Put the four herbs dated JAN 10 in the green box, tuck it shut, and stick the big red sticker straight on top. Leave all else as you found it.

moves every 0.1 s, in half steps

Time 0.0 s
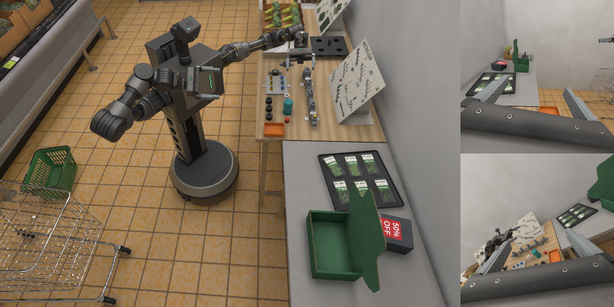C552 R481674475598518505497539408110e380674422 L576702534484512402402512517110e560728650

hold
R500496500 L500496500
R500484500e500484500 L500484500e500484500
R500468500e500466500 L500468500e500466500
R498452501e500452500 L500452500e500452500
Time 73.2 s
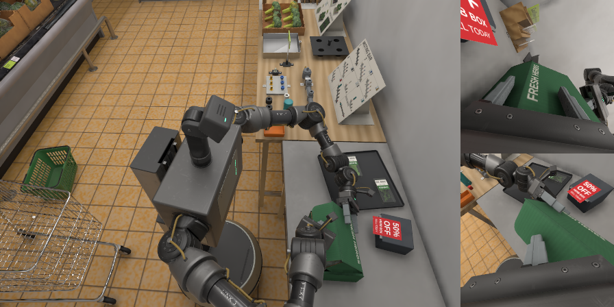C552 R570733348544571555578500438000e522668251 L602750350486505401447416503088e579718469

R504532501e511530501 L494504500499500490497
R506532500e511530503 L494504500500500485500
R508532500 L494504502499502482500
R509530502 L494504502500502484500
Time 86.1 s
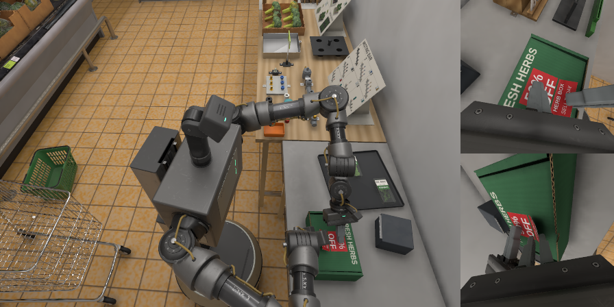C552 R573752341559574532421562504015e531684259 L590754339507579439401499488000e585670437

R460464467494490500500e468456467 L501494504e497488495
R471452437489482499512e439456434 L493482504e493478498
R486448417487476499500 L467480501e494474500
R493446405485472500512 L447492502
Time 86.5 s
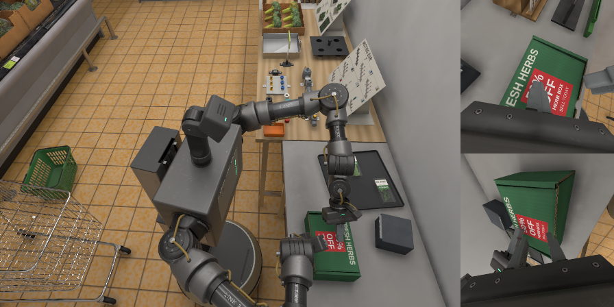C552 R567744331556575533422562492037e521677248 L588752339507580440401500487000e584667436

R494444402485468498500 L455510502
R495444404485468498511 L480520501
R495444404485468498500 L497522503
R496448410485472498500 L501516502
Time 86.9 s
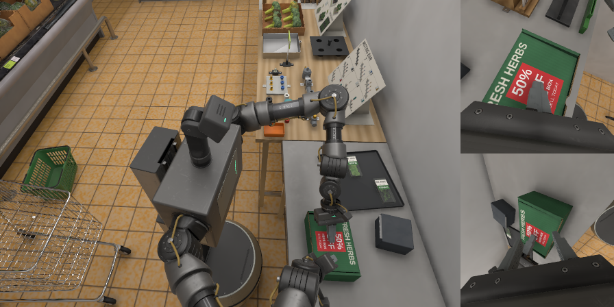C552 R566733312550578537427561469059e501674234 L582754339508580440401500487000e584669435

R498464438491480498500
R498486476 L500506500
L498494501
L490482501
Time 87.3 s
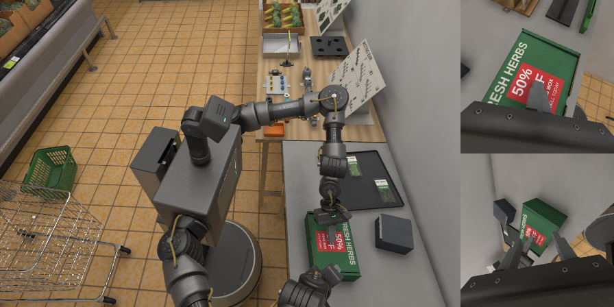C552 R566728304547579538431560461059e494673230 L582754339508580440401500487000e584669435

L468480503
L445490502
L453510502
L479520499
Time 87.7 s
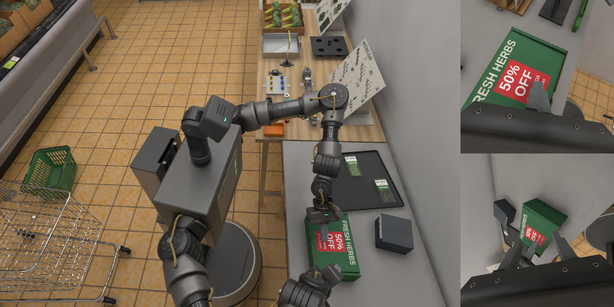C552 R566728304547579538431560461059e494673230 L574752340508580440401500487000e584667434

L498522501
L502516501
R500500500 L501508502
L501504502
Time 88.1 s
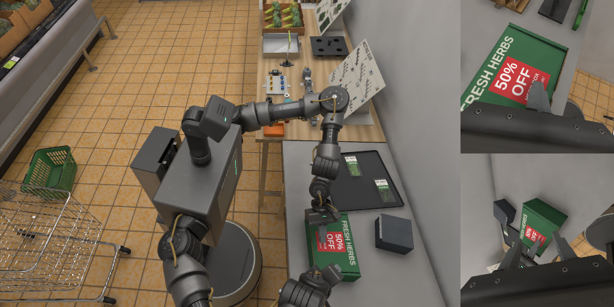C552 R566728304547579538431560461059e494673230 L574755340508579440401500487000e584669434

L501488502e495482497
L499466504502500499517e490464503
L498438515500500500500e485446521
L496422530500500500539e480438541
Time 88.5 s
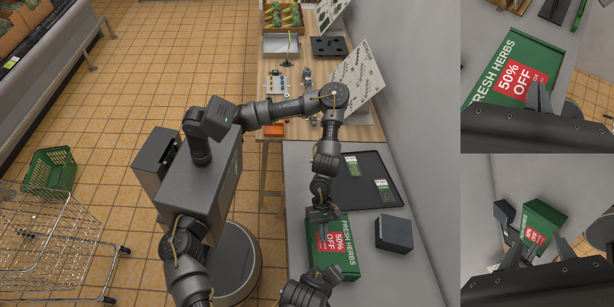C552 R566729304547579538430560461059e494673230 L574749341508580440401500487009e583663435

L495410543e474432557
L495410549500500500536e469434562
L495408549
L494414545
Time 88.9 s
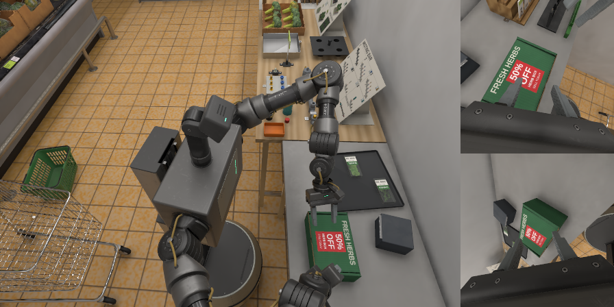C552 R566728304547579538430560461059e494673230 L572731349508579440401500487060e577650447

L495444528
L497476511
hold
L502502499
